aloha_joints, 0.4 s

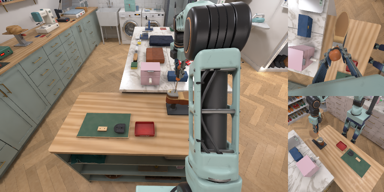R joints -6 33 -11 74 -4 65 62, 637 -61 343, 14 -17 -98, -89 -45 -5, 31. Torso joints 445. Base. Camera 2 136 765, 72 1 -69, 2 -100 0
[-0.099, 0.572, -0.193, 1.298, -0.063, 1.127, 1.074, 0.23, 0.445, 0.000, 0.000, 0.000]

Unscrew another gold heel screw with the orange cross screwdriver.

[-0.172, 0.767, -0.385, 0.995, 0.078, 1.424, 1.940, 0.00, 0.445, 0.000, 0.000, 0.000]
